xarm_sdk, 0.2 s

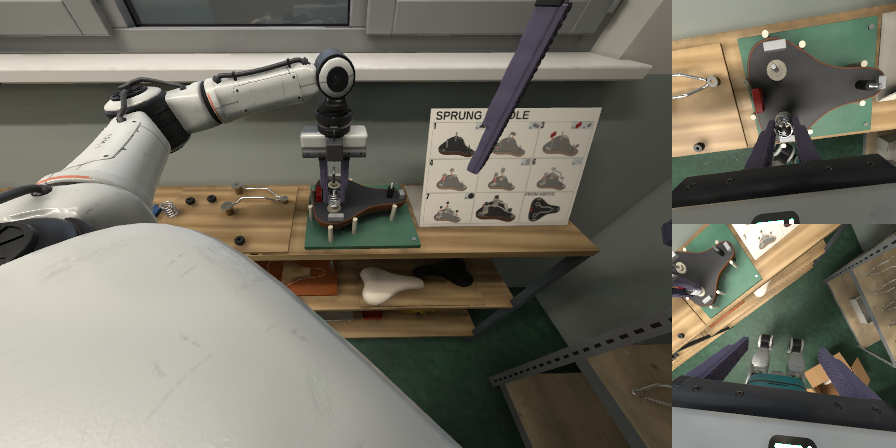R 372 10 353, 0 0 -100, 0 -100 0, 128. L 450 346 111, 0 0 -100, 68 -73 0, 30. Base. Camera 130 53 467, 51 46 -73, 67 -75 0
right.set_servo_cartesian([372.3, 10.0, 352.6, -179.9, 0.0, 0.1])
right.set_gripper_position(850)
left.set_servo_cartesian([450.3, 346.0, 110.7, -179.8, 0.2, 43.0])
left.set_gripper_position(198)
base.move(0.0, 0.0, 0.0)

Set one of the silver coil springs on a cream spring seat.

left.set_servo_cartesian([450.3, 346.0, 104.7, -179.9, 0.1, 43.0])
left.set_gripper_position(6)
